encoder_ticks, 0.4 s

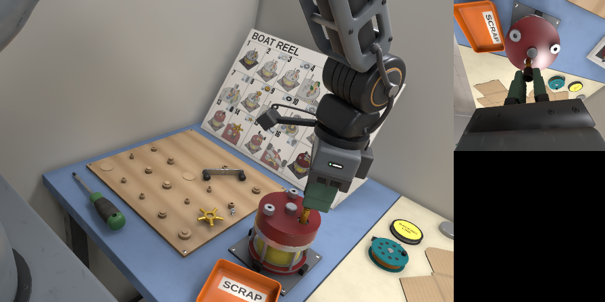R joints 19 33 105 0 42 45, 488 -149 145, 0 0 -100, 90 43 0, 16. Torso joints 519. Base. Camera 58 -277 455, 70 49 -52, 64 -75 15
2267,2424,3242,2052,2525,2563,16,519,0,0,2048

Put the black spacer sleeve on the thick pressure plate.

2268,2439,3242,2052,2510,2562,12,519,0,0,2048
